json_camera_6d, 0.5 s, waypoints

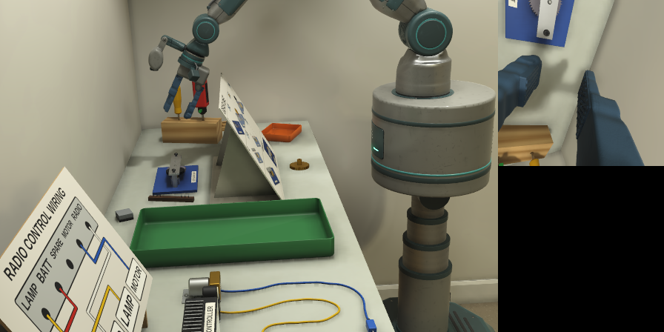R -226 -167 1884, -43 85 30, -90 -40 -18, 44. Base. Camera 657, -5 -94 -34
{"arm": {"position": [-0.226, -0.167, 1.884], "rotation": [0.031, 0.346, -0.938, -0.900, -0.398, -0.177], "gripper": 0.044}, "base": [0.000, 0.000, 0.000]}

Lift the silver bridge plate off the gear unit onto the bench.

{"arm": {"position": [-0.232, -0.049, 1.870], "rotation": [0.062, 0.336, -0.940, -0.997, -0.012, -0.071], "gripper": 0.044}, "base": [0.000, 0.000, 0.000]}
